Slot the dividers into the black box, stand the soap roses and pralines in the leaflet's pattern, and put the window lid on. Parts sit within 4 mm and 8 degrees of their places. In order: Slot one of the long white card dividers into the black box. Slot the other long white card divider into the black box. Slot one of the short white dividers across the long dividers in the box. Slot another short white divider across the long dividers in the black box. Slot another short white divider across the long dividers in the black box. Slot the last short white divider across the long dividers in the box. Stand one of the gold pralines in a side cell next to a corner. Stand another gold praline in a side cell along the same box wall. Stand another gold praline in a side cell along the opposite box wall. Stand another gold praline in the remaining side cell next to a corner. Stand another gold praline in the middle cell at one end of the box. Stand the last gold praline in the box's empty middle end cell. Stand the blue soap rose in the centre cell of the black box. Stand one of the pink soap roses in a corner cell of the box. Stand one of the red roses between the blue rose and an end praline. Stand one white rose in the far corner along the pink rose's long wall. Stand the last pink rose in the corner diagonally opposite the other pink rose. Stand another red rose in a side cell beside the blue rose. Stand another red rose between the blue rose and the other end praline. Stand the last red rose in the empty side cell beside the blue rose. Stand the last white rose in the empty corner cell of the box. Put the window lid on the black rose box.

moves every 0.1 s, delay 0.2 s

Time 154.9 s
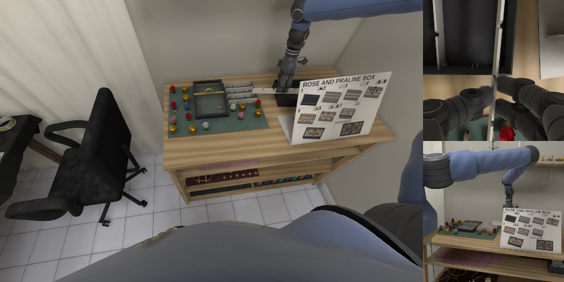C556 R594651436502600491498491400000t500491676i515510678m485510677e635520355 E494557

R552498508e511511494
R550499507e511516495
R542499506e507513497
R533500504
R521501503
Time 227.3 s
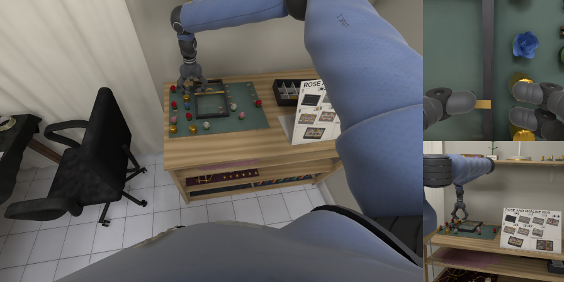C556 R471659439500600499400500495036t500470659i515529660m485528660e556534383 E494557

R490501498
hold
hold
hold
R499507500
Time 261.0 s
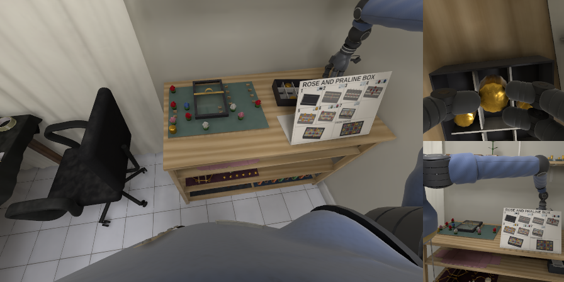C556 R659655450500600500482500402024t500475659i515521660m485521660e650534345 E494557

hold
R498504499
R498510499
R498515499
R498518498
R499518498
R500515498
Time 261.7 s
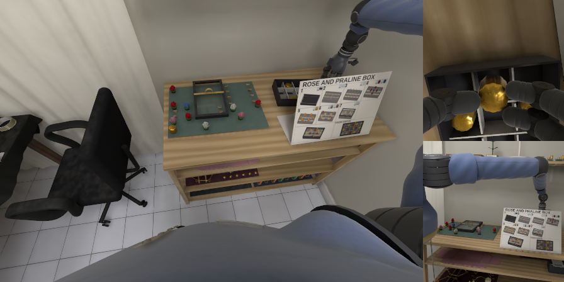C556 R658659450500600500482500402024t500475659i515522661m485521660e649537346 E494557

R499511498
R499505498
R499501498
hold
R499498499
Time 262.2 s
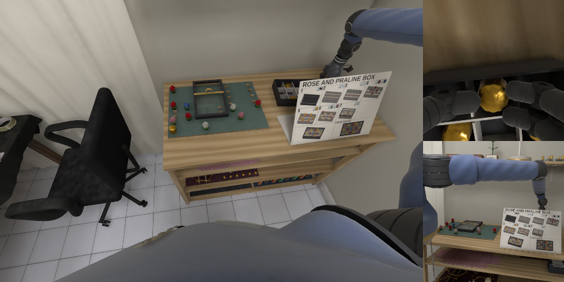C556 R658667450500600499482500402024t500475659i515522661m485521660e648541347 E494557

hold
Rt500503498
Rt500501500i500499500m500499500
Rt500499500i500501500m500501500
Rt500498500i500502500m500502500
Rt500496500i500504500m500504500
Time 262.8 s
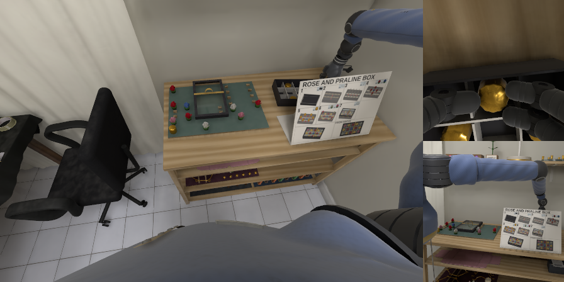C556 R658668450500600500482500402024t500474659i515522661m485521660e648541347 E494557

Rt500495500i500507500m500507500
Rt500497500
hold
hold
hold
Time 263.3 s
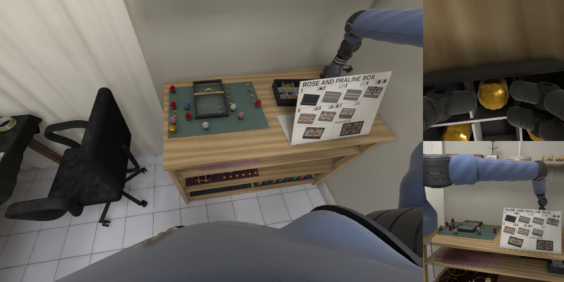C556 R658668450500600500482500402035t500470659i515527661m485527660e648541347 E494557

hold
hold
hold
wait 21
R499488499
R497479498
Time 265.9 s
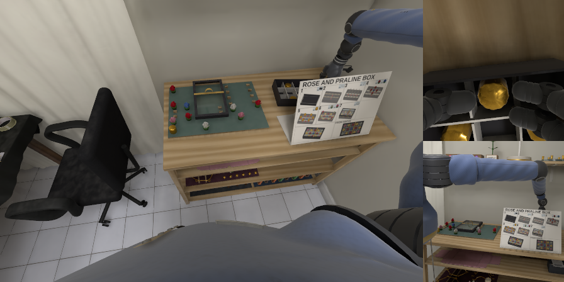C556 R658668450500600500482500402036t500470659i515529661m485528660e648541347 E494557

R485477495
R470482492500501500500
R457489489500502500500
R450495488500502500500e499498501
R446498487500502500500e496498504
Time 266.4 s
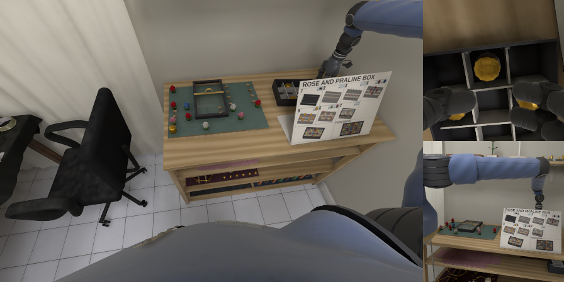C556 R649659448500600500481500402037t500470659i515529661m485528660e651537344 E494557

R446499487499502501500e494501506
R447498487499503501500e493503507
R446498487500503501500e492503508
R446498487500502501500e491502509
R447498487500502501500e488501511
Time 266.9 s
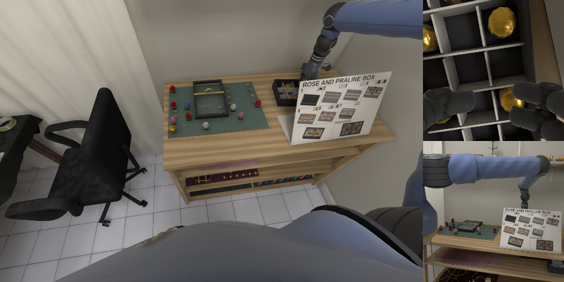C556 R620659442501600500476500403037t500470659i515529661m485528660e651535344 E494557

R446498487499503501500
R446499487499503500500
R446498488500503500500
R446499486500503501500
R447498486500503501500e482501515
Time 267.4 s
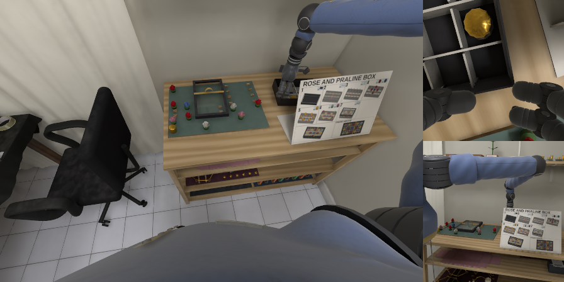C556 R591658435501600500471501404037t500470659i515529661m485528660e646534349 E494557

R447498486
R446498486499503500500
R446499485499503501500
R448499484500503501500e477504516
R449498482500503500500e476503516
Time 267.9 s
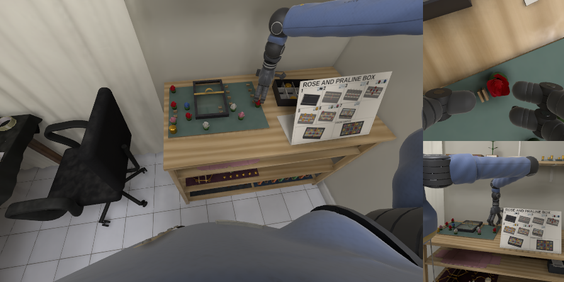C556 R562659428501600500465500406037t500470659i515529661m485528660e635535357 E494557

R448498480500503500500e474502516
R448499479500503501500
R449498479500503501500e473503515
R449498479500503500500e465490517
R449499478499503500500e464487516
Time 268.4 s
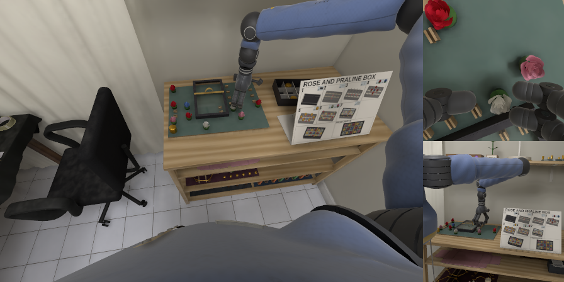C556 R533658418500600500460500408037t500470659i515529661m485528660e622535366 E494557

R450498478499502500500
R450498478500502501500
R450499478500503501500
R450499478500503500500e462505513
R449498478500503500500e460502512
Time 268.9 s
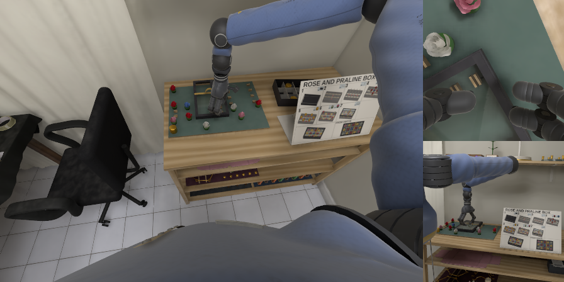C556 R506659407500600500455500411037t500470659i515529661m485528660e602533375 E494557

R449498478500502500500e458502511
R450499478500502500500e452491509
R450499478500503501500e452488506
R449499478500503501500
R451498479
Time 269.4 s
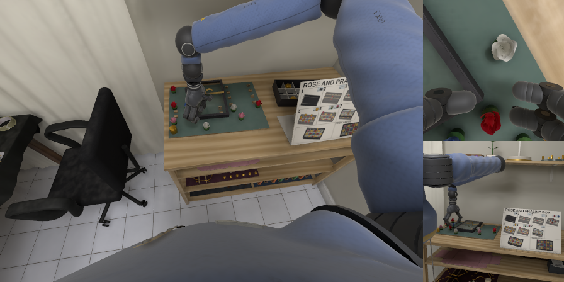C556 R478659396501600500450500413037t500470659i515529661m485528660e578532381 E494557

R453499479500502500500
R461501482500502500500e464506502
R468500486e472505501
R479500491e481504500
R487502493
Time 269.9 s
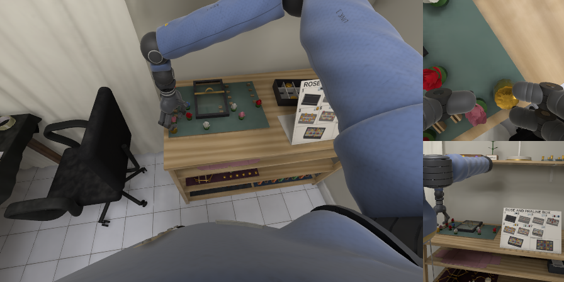C556 R454659386500600500447500415037t500470659i515529661m485528660e554532383 E494557

R494501496
hold
R500499499500501500500
hold
R499499499500500500500
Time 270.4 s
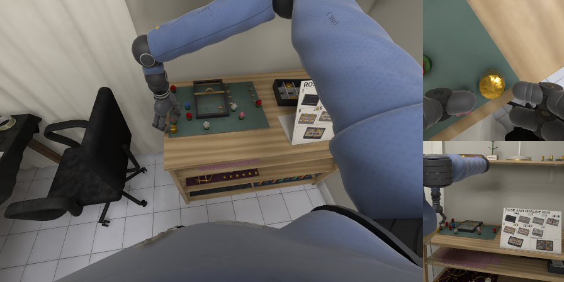C556 R449660384500600500447500415037t500470659i515529661m485528660e548533383 E494557

R499501499
R500508499
R500514500
R500516500
R500514499
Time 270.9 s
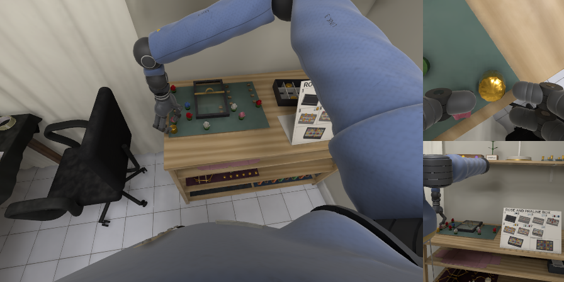C556 R449662384500600500447500415037t500470659i515529661m485528660e548534384 E494557

R500508499
hold
hold
hold
Rt500508500i500494500m500495500
hold
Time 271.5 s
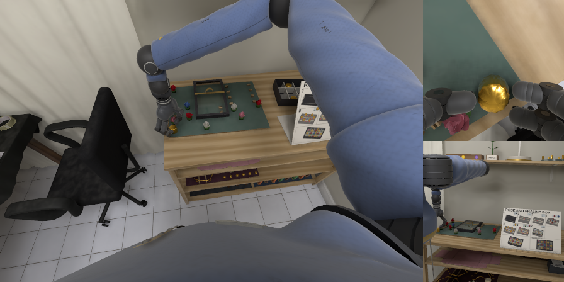C556 R450667384500600500447500415037t500470659i515529661m485528660e548539384 E494557

Ri500494499m500495500
Rt500498499i500494499m500495500
Rt500497499i500499499m500499500
Rt500500498i500498499m500499499
Rt500504498i500497498m500497498
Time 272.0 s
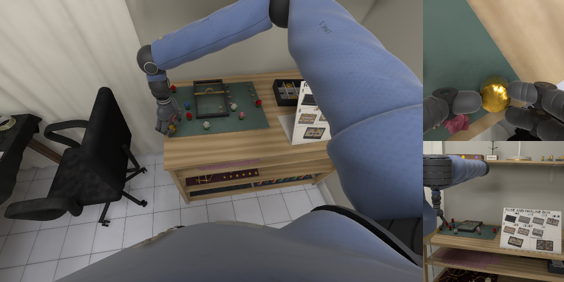C556 R450667384500600500447500415025t500475659i515523660m485523660e548539384 E494557

Rt500505498i500496498
hold
Ri500496499m500496499
Rt500505498
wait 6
R500490499
R500479499
R501467499e504478498
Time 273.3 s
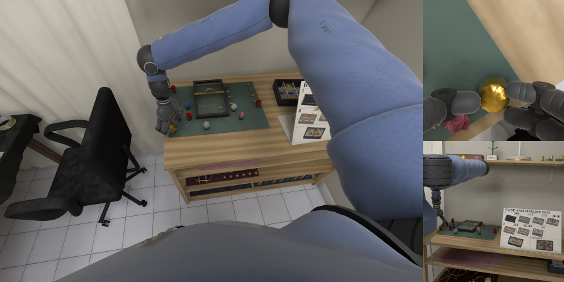C556 R450667384500600500447500415024t500475658i515522660m485522660e548539384 E494557

R505462501500499500500
R522472509500497500500
R540486518500495500500
R549495522499494500500
R550498522499494499500e544494496
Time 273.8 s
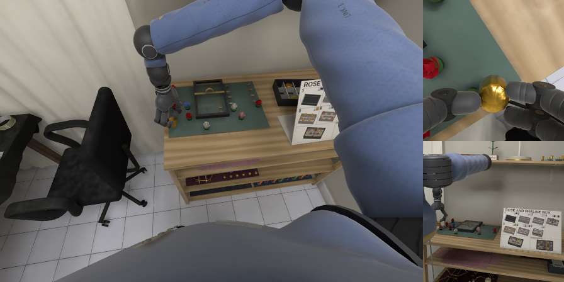C556 R455653386500600501448500414024t500475658i515522660m485522660e555528383 E494557

R549499521500494499500e541492494
R547498520500494500500
R549499520500493499500
R550499522500493499500
R549499522500493499500e538496490
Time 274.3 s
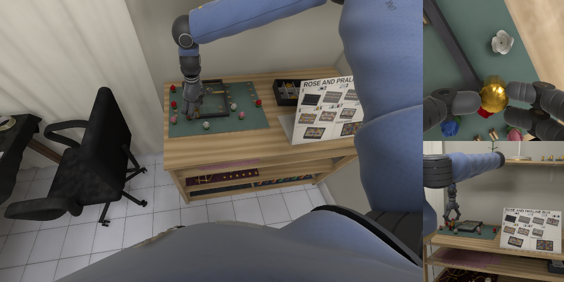C556 R482651397499600500459499409024t500475658i515522660m485522660e580524380 E494557

R549499521501493500500e538494488
R548498520501493500500
R549499521500493499500
R550498522500492499500
R549498521500492499500e530497487
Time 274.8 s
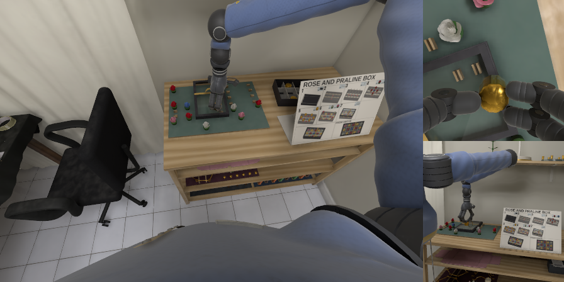C556 R509652410499600500472500404024t500475658i515522660m485522660e601522373 E494557

R549498521501493499500e527496487
R549499521501493499500e526499487
R549499521500492500500e525501487
R549498522500492500500e522500488
R549498521501493499500e519499489
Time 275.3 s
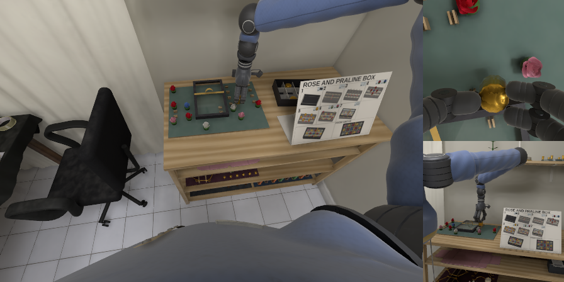C556 R537652422500600500487500401024t500475658i515522660m485522660e618521366 E494557

R549498520501493499500e519502489
R549498521500493500500
R549498522500493500500e519515491
R549498521501494499500
R549499520501494499500
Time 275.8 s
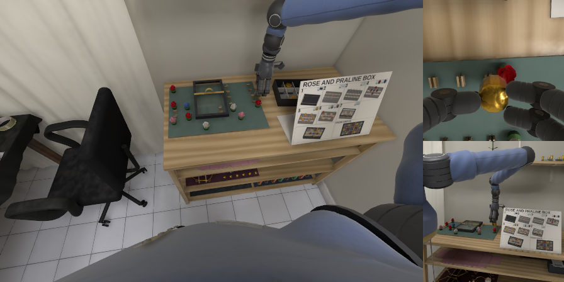C556 R565652434499600499501499400024t500475658i515522660m485522660e629520359 E494557

R548498521501494499500
R546498520501495499500
R539499516500496499500
R531501513500497499500
R520504509501498499500e501514502
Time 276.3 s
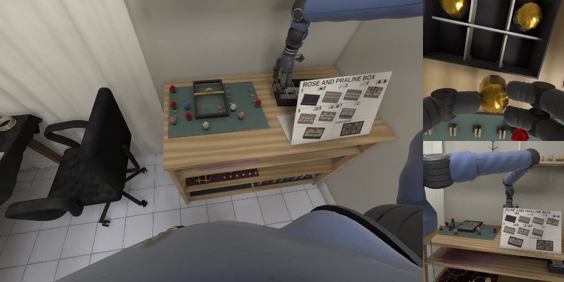C556 R592652446500600500513500401024t500475658i515522660m485522660e636524355 E494557

R510504504e503517501
R503502500
hold
hold
R499498499
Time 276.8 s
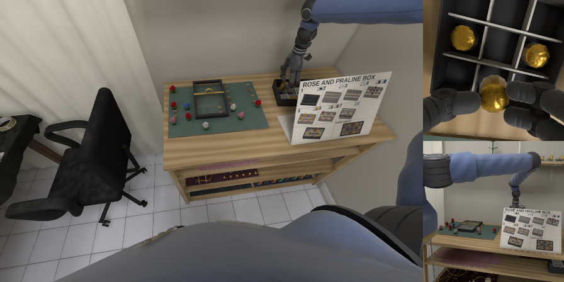C556 R602655450500600500516500401024t500475658i515522660m485522660e637529354 E494557

hold
hold
R499504499
R498510499
R498516499
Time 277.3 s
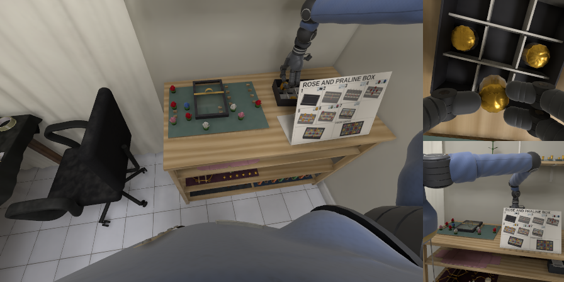C556 R602655450500600500516500401024t500475658i515522660m485522660e638529354 E494557

R499519499
R499518499
R499515499
R499510499
R499506499
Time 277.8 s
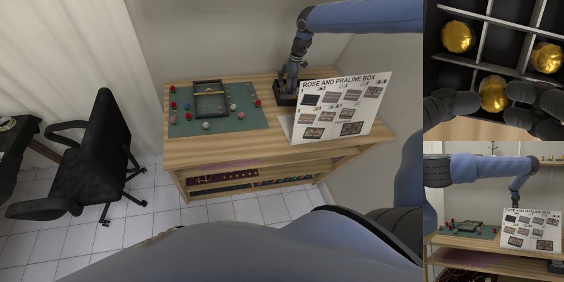C556 R602665450500600500516500401024t500475658i515522660m485522660e636534356 E494557

hold
hold
hold
hold
hold
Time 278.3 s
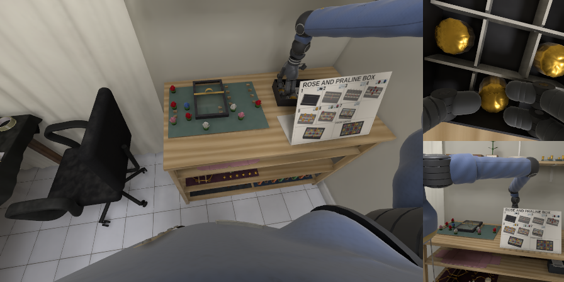C556 R602668450501600500516500401024t500475658i515522660m485522660e636536357 E494557

hold
R499497499
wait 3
Rt500503499i500498499m500498499
Rt500500499i500499500m500499500
Rt500498500i500502500m500502500
Rt500497500i500503500m500503500
Rt500495500i500506500m500505500
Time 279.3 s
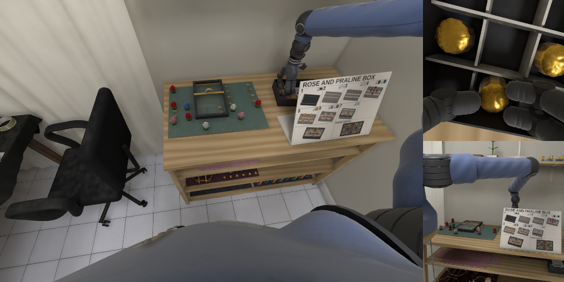C556 R602668450500600500516500401025t500475658i515522660m485522660e636536357 E494557

Ri500506500m500505500
Ri500504500
hold
hold
hold
hold
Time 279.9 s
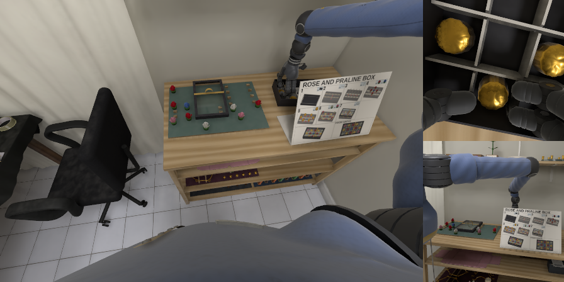C556 R602668451500600500516500401036t500470658i515528660m485528660e636536357 E494557

hold
R499490499
R498481498500499501500
R488477496500498501500
R476480494500498500500e491489505
R462488492500497499500e485494510
R452494491500495500500e483500512
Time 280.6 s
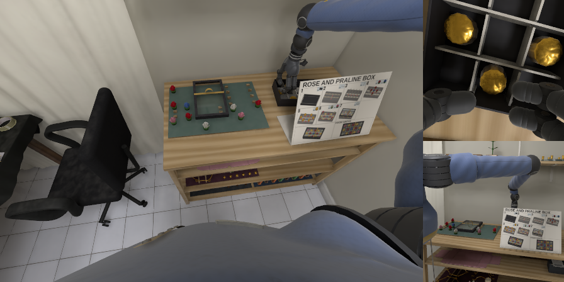C556 R598661450499600500518500402036t500470658i515528660m485528660e637533355 E494557

R449499489499494500500e481501513
R449499488500494500500e479501514
R448498488500494500500e478501514
R448498488500494500500e477501514
R448498489500494501500
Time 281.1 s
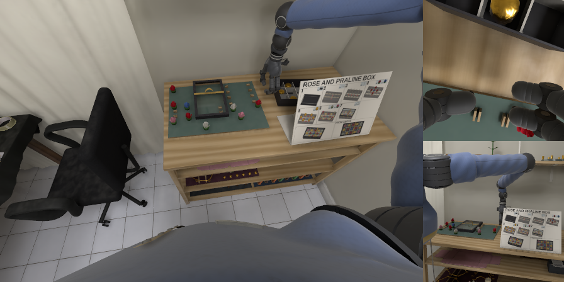C556 R573659445500600500527500404036t500470658i515528660m485528660e629529361 E494557

R448498489500493501500
R449498489499493500500
R448499488499493500500
R448499488500493500500e470501514
R449499488500493500500e470501513
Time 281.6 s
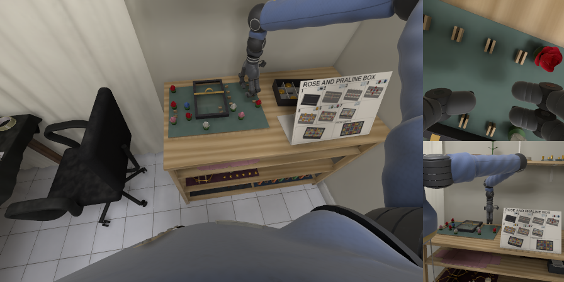C556 R544659439500600500539500408036t500470658i515528660m485528660e616529368 E494557

R450498489500493501500e468502513
R449499488500493501500e467501512
R448498489500493500500e464502512
R448498489500493500500e462505512
R449498489500494500500e464504510
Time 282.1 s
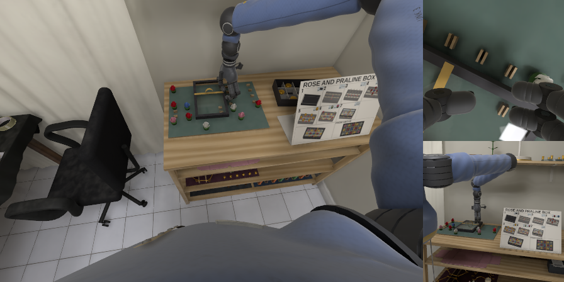C556 R516659434500600500551500414036t500470658i515528660m485528660e599528375 E494557

R449499488500494500500e463504509
R449499488500494500500e461504508
R449498489500494501500e461504507
R449498489500495501500
R452498489501495500500
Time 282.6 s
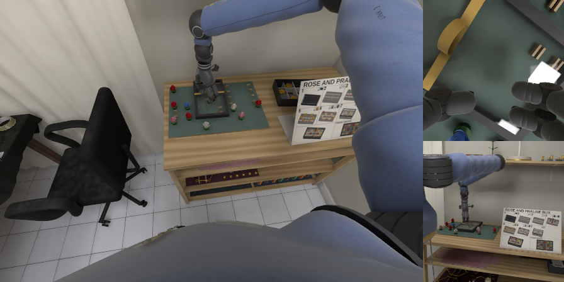C556 R488659428500600499561499421036t500470658i515528660m485528660e577529381 E494557

R459500490501496500500
R467501492500497500500
R477502494
R486501497500499501500
R494500498
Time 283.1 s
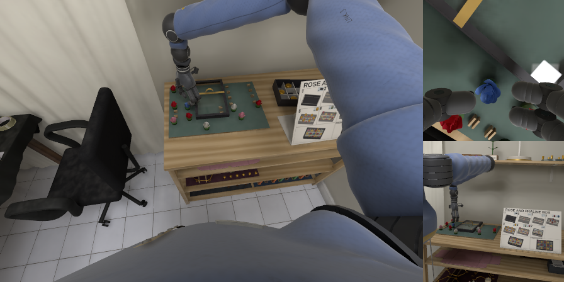C556 R466660424501600499567499426036t500470658i515528660m485528660e558531383 E494557

hold
hold
hold
R499507499
R500515500
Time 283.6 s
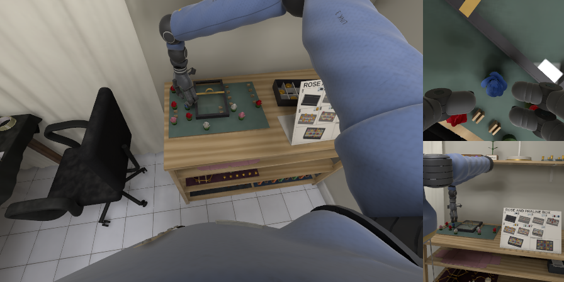C556 R464660423500600500568500426036t500470658i515528660m485528660e556532383 E494557

R500518500
R500515499
hold
R499501499
hold
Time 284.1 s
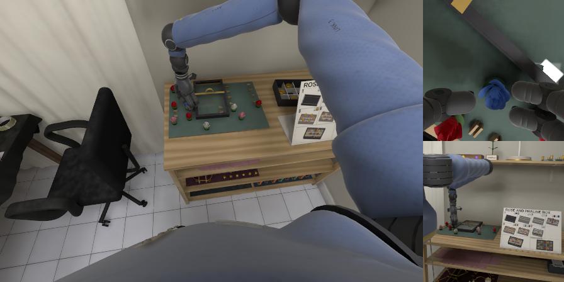C556 R464668423500600499568500426036t500470658i515528660m485528660e555537384 E494557

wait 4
R500499499
hold
hold
hold
Rt500507501i500495500m500495500
hold
Ri500495500m500495500
Rt500503500i500495500m500495500
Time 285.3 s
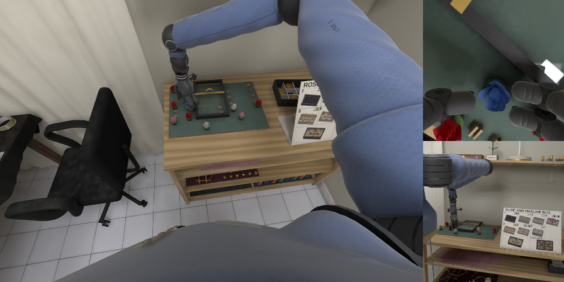C556 R464668424500600500568500426035t500471658i515528660m485528660e555537384 E494557

Ri500495500m500495500
Rt500497499i500499499m500499499
Rt500500498i500499498m500499498
Rt500502498i500498498m500499498
Rt500504499i500497499m500497499
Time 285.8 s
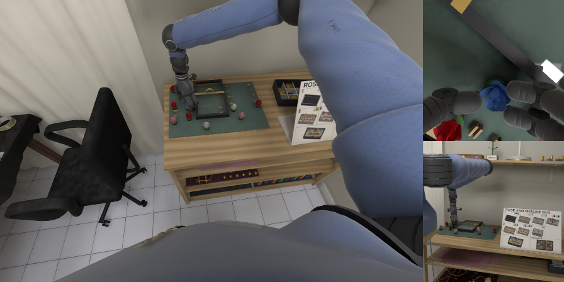C556 R464668424500600500568500426024t500475659i515522661m485522661e555537384 E494557

hold
hold
R499489499
R500478499e498487499
R502466499i500497499e501479498
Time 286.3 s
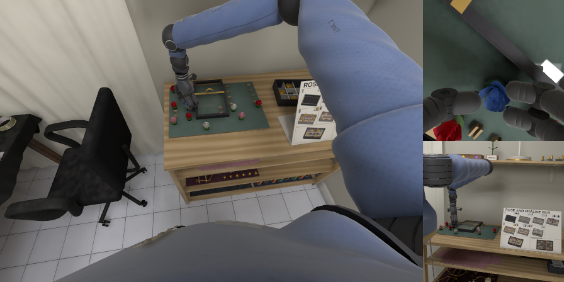C556 R464668423500600499568500426024t500475659i515522660m485521660e555537384 E494557

R507462500
R525472503
R544486507
R553496509
R554499508
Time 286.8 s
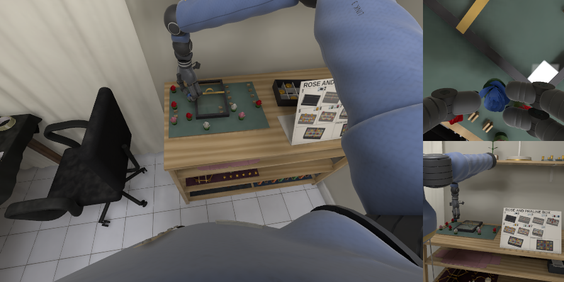C556 R473653425500600500568500426024t500475659i515521660m485521660e562527383 E494557

R554499508500501499500e540496493
R553498507e537496492
R553498508e538499491
R554499508e538501490
R554499508500501500500e536499489
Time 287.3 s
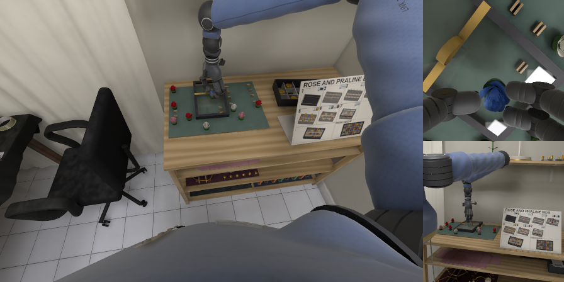C556 R502652430500600500567500426024t500475659i515521660m485521660e586524378 E494557

R553498508
R553498508500501499500
R554498508
R553498508
R553498508e529501486
